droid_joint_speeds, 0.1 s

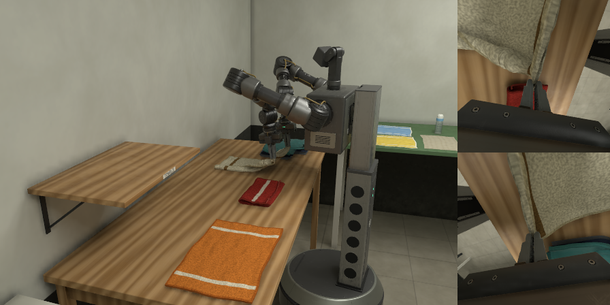R joints 116 9 -115 138 -53 10 -56, 307 -100 126, -15 0 -99, 99 0 -15, 4. L joints 115 14 -115 141 -55 9 123, 307 125 126, -14 -1 -99, -99 0 14, 5. Torso joints 692. Base. Camera -377 1922 765, 44 -84 -31, -89 -46 -2

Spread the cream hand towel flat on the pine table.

[0.06, 0.10, 0.01, -0.07, -0.03, 0.03, -0.13, 0.98, 0.11, -0.04, 0.02, -0.05, -0.07, 0.03, 0.02, 1.00, 0.001, 0.000, 0.000, 0.00]
